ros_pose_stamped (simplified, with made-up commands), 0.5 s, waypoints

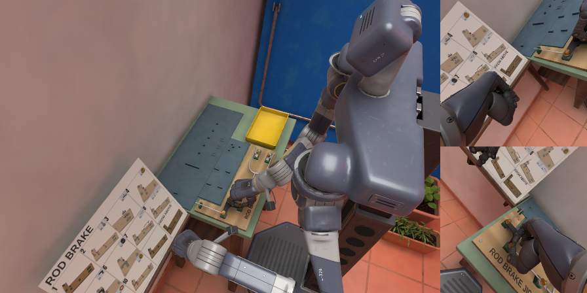R 289 108 28, 3 1 -100, 95 30 3, 1, tips 17 34 106, 18 56 108, 6 45 69, -10 42 62, -21 40 56. L 362 338 66, -1 0 -100, -90 43 1, 0, tips 21 -44 80, 18 -47 124, 6 -44 74, -10 -40 66, -22 -39 60. Base. Camera 138 635 1005, 26 -59 -76, -92 -39 0
right_pose: {position: {x: 0.2894, y: 0.1078, z: 0.0277}, orientation: {x: 0.590, y: 0.807, z: 0.011, w: 0.009}}
right_gripper: {position: 0.0011}
right_thumb: {thumb_x: 0.0175, thumb_y: 0.0341, thumb_z: 0.1064}
right_index: {index_x: 0.0185, index_y: 0.0560, index_z: 0.1084}
right_middle: {middle_x: 0.0063, middle_y: 0.0445, middle_z: 0.0695}
right_ring: {ring_x: -0.0103, ring_y: 0.0415, ring_z: 0.0616}
right_little: {little_x: -0.0213, little_y: 0.0403, little_z: 0.0559}
left_pose: {position: {x: 0.3618, y: 0.3383, z: 0.0657}, orientation: {x: 0.533, y: -0.846, z: -0.002, w: 0.002}}
left_gripper: {position: 0.0000}
left_thumb: {thumb_x: 0.0210, thumb_y: -0.0443, thumb_z: 0.0802}
left_index: {index_x: 0.0177, index_y: -0.0470, index_z: 0.1243}
left_middle: {middle_x: 0.0058, middle_y: -0.0436, middle_z: 0.0743}
left_ring: {ring_x: -0.0099, ring_y: -0.0402, ring_z: 0.0662}
left_little: {little_x: -0.0222, little_y: -0.0385, little_z: 0.0597}
base: {forward: 0.0000, left: 0.0000, turn_left: 0.000}

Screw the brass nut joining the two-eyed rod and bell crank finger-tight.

right_pose: {position: {x: 0.2892, y: 0.1081, z: 0.0277}, orientation: {x: 0.590, y: 0.807, z: 0.010, w: 0.010}}
right_gripper: {position: 0.0024}
right_thumb: {thumb_x: 0.0080, thumb_y: 0.0342, thumb_z: 0.1063}
right_index: {index_x: 0.0276, index_y: 0.0572, index_z: 0.1084}
right_middle: {middle_x: 0.0062, middle_y: 0.0445, middle_z: 0.0687}
right_ring: {ring_x: -0.0104, ring_y: 0.0414, ring_z: 0.0612}
right_little: {little_x: -0.0213, little_y: 0.0404, little_z: 0.0555}
left_pose: {position: {x: 0.3616, y: 0.3382, z: 0.0658}, orientation: {x: 0.533, y: -0.846, z: -0.002, w: 0.002}}
left_thumb: {thumb_x: 0.0209, thumb_y: -0.0441, thumb_z: 0.0804}
left_index: {index_x: 0.0176, index_y: -0.0476, index_z: 0.1248}
left_middle: {middle_x: 0.0058, middle_y: -0.0435, middle_z: 0.0742}
left_little: {little_x: -0.0219, little_y: -0.0385, little_z: 0.0599}
base: {forward: -0.0002, left: -0.0002, turn_left: 0.000}
